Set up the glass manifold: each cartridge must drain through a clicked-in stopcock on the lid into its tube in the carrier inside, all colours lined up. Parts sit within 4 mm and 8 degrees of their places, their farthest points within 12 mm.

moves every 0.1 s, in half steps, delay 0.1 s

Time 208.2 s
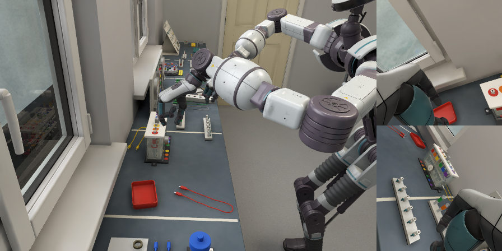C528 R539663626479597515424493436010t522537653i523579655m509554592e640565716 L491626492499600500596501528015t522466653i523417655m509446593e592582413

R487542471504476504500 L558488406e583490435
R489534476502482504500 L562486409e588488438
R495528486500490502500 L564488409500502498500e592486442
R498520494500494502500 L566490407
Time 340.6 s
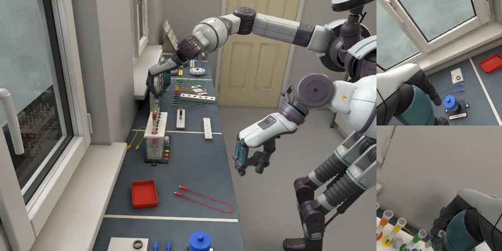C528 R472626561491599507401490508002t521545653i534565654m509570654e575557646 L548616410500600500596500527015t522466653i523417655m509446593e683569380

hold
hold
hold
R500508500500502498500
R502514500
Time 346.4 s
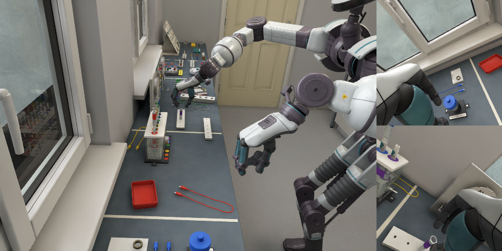C528 R500665618490599506401490508031t521533653i534583655m509584655e605575694 L548616410500600500596500527015t522466653i523417655m509446593e683569380

R498528502500498502500
R498530500
R500528500
R500524500e496506494
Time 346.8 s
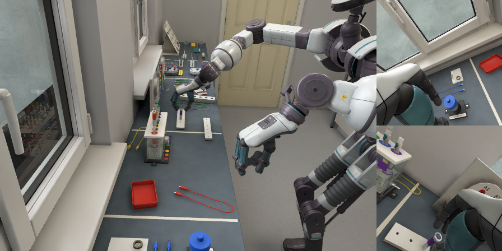C528 R500671618489599506401489507031t521533653i534583655m509584655e605578693 L548616410500600500596500527015t522466653i523417655m509446593e683569380

R500514500e496498496
Re498500498
hold
Rt500502500i500497500m500498500
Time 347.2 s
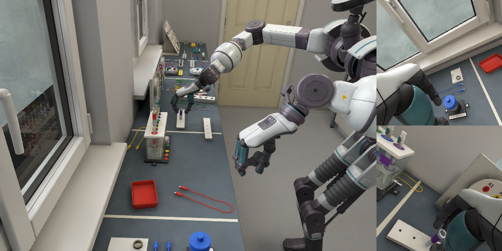C528 R500674618489599506401489507031t521533653i534583655m509584655e604579693 L548616410500600500596500527015t522466653i523417655m509446593e683569380

Rt500505500i500494500m500494500
Ri500494500
Rt500504500i500494500m500494500
Rt500504500i500494500m500494500
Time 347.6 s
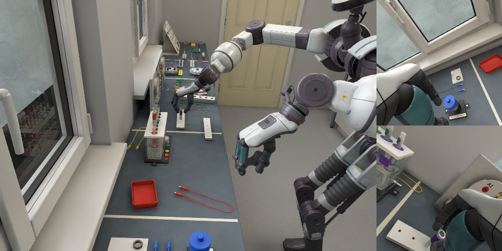C528 R500673618489599506401489507021t521537653i534578655m509578655e605579693 L548616410500600500596500527015t522466653i523417655m509446593e683569380

Rt500504500i500494500m500494500
Rt500504500i500494499m500494499
Rt500504500i500494499m500494499
Rt500504500i500494500m500495500
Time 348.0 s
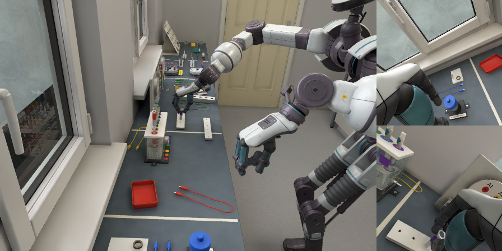C528 R500673618489599506401489507009t522542653i534570655m509571654e605579693 L548616410500600500596500527015t522466653i523417655m509446593e683569380

Rt500499500m501500500
Rt500504499i499500499m500499499
Rt501509497i499499498m500497498
Rt501513496i499498498m499495498
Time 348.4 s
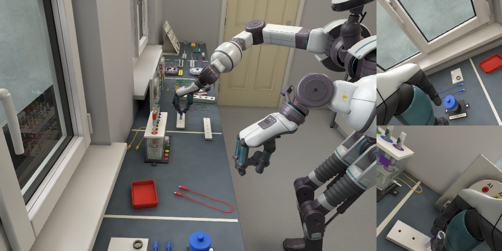C528 R500673618489599506401489507006t521542653i533568655m509569654e605579693 L548616410500600500596500527015t522466653i523417655m509446593e683569380

Rt501509498m499496498
Ri499496499
Rm500495498
hold
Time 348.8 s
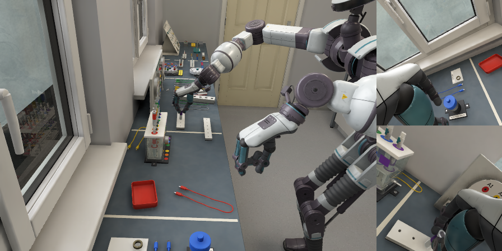C528 R500673618489599506401489507005t522544653i533569654m508569654e605579693 L548616410500600500596500527015t522466653i523417655m509446593e683569380

Rt500509497i499495498
hold
R500498500
R500482500t501510497
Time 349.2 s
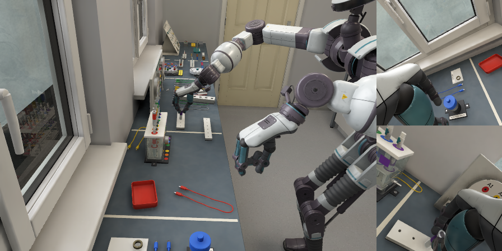C528 R500673618489599506401489507004t522544653i533568654m509569654e605579693 L548616410500600500596500527015t522466653i523417655m509446593e683569380

R498462496
R487440480m499494497
R478428459e475462477
R467426437t501511496i499495498e458458458
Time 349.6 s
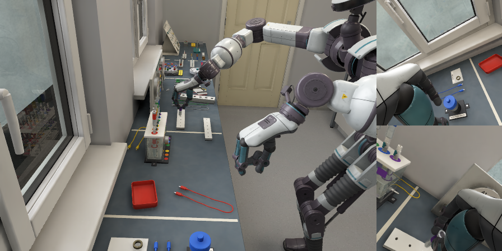C528 R498664615489599506401489507004t522544653i533568654m509569654e604576693 L548616410500600500596500527015t522466653i523417655m509446593e683569380

R459428426e452462448
R457430422e450466442
R459432420t501511497e449468438
R457428422e453468438
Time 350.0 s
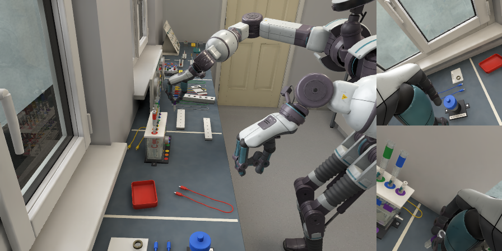C528 R490649600490599506401489507004t522544652i533568654m508569654e595568683 L548616410500600500596500527015t522466653i523417655m509446593e683569380

R457428422e453470432
R457428420e455468428
R459432422e459468428
R461438427500502500500e465474433
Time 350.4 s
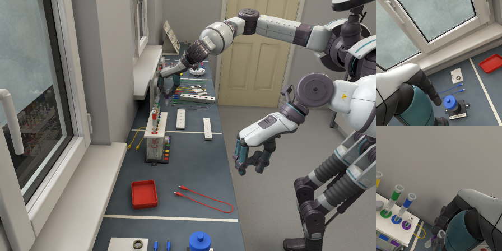C528 R481634583490599506401489507004t522544653i533568654m508569654e585561669 L548616410500600500596500527015t522466653i523417655m509446593e683569380

R465446435e469478437
R474470449e476488449
R478486461e482496461
R489508480e489506478
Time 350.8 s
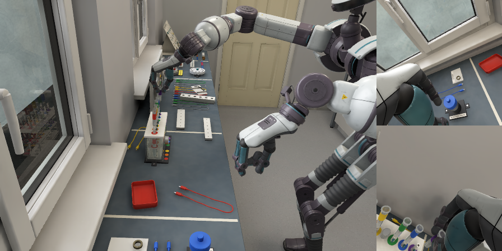C528 R474625571490599506401490508004t522544653i533568654m508569654e579557656 L548616410500600500596500527015t522466653i523417655m509446593e683569380

R496518494
R500516502
hold
R500500500
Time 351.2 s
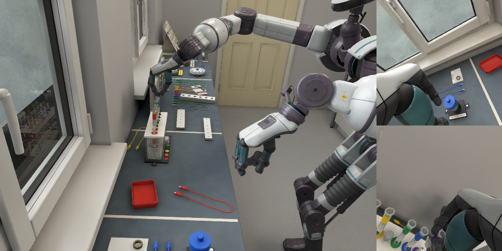C528 R473628569490599506401490508004t522544653i533568654m508569654e577558653 L548616410500600500596500527015t522466653i523417655m509446593e683569380

hold
hold
hold
R500502500500500498500
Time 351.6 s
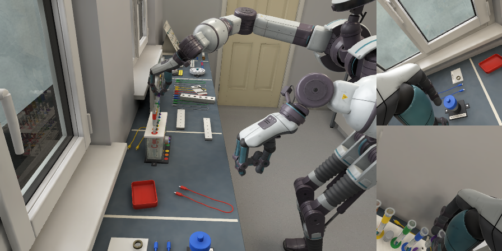C528 R473628569490599506401489508004t522544653i533568654m508569654e577558653 L548616410500600500596500527015t522466653i523417655m509446593e683569380

R498506498500500494500
R498510498500500494500
R498514500
R500514500
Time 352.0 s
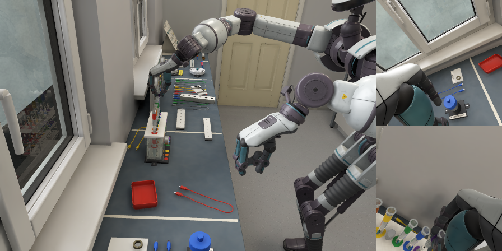C528 R473629569493600506401493508004t522544653i533568654m508569654e577559652 L548616410500600500596500527015t522466653i523417655m509446593e683569380

R500514500
R500516500
R500520502
R500524500
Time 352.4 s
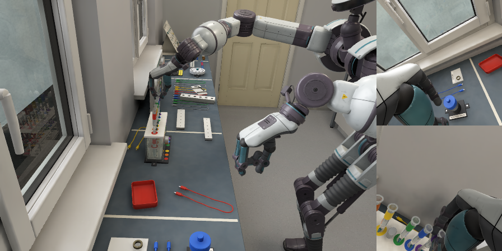C528 R473632569493600506401492508004t522544653i533568654m508568654e576561652 L548616410500600500596500527015t522466653i523417655m509446593e683569380

R500528500e498504496
R498526500502500498500e498504494
R498518502
Rt499510497
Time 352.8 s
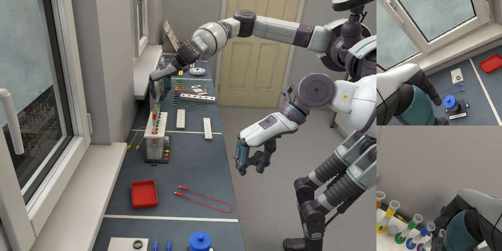C528 R473634569493600506401492508003t522545653i533567654m508568653e576561651 L549616410500600500596500527015t522466653i523417655m509446593e683569380

hold
hold
R500506502
R500502502t500507498i499496499m500496499
Rt500503500i500499500m500499500
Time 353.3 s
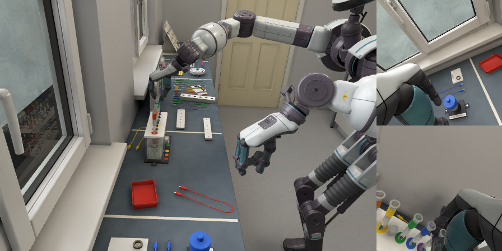C528 R473635569493600507401493508002t522545652i533567654m508568653e576562651 L548616410500600500596500527015t522466653i523417655m509446593e683569380

Rt500499500i500501500m500500499
Rm500501500
R500504500i500501500
Rt500499500i500501500m500501500
Rt500497500i500503500m500503500
Rt500492500i500510500m500510500
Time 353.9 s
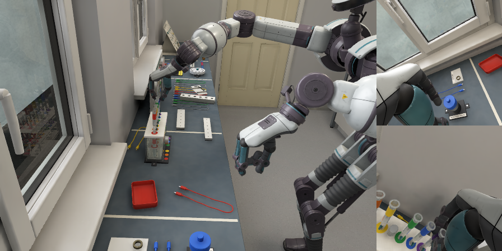C528 R473635569493600507401493508006t522543653i534569654m508569653e576562651 L548616410500600500596500527015t522466653i523417655m509446593e683569380

Rt500491500i500513500m501514501
Rt500495500i500509500m501509501
Rm501503501
Ri500500501
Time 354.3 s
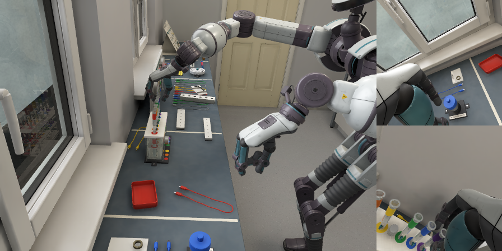C528 R473635569493600507401493508027t522535653i534581654m509582654e576562651 L548616410500600500596500527015t522466653i523417655m509446593e683569380

R500496500m500499500
R498484502i500499500
R498466502t499497501i500502500m500502500
R500446502498500500500t499494501i500506500m500506500e506470506
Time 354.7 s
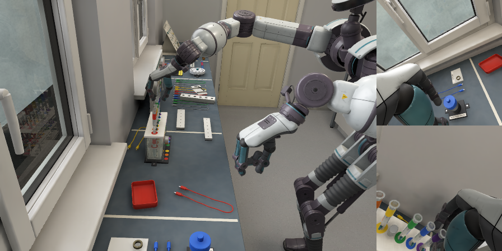C528 R473634569493600507401493508026t522535653i534582655m509582654e576561651 L548616410500600500596500527015t522466653i523417655m509446593e683569380

R508430502498498498500t500491500i500509500m500509500e508460508
R530422509498496496500t500490500i500510500m500510500e519456527
R557428516496496496500t500489500i500510500m500510500
R581454527496496496500t500489500i500511500m500511500
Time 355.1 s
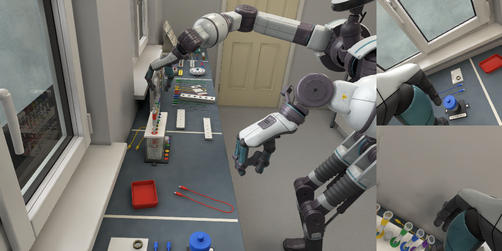C528 R475620569494600506400494506044t521526653i534590655m509591654e578554654 L548616410500600500596500527015t522466653i523417655m509446593e683569380

R599480532496496494500t500489500i500511500m500511500e545484576
R607498532496494494500t500489500i500511500m500511500e549490578
R605500530498496494500t500488500i500511500m500511500e549492572
R597502528498496494500t500488500i500511500m500511500e544494560
